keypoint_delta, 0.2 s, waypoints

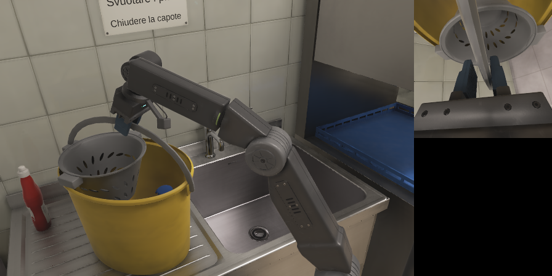R -224 357 737, -43 88 20, -44 -2 -90, 24. Camera 1038, -3 48 88, 100 5 0

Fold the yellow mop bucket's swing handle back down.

R516508539504506493494497469
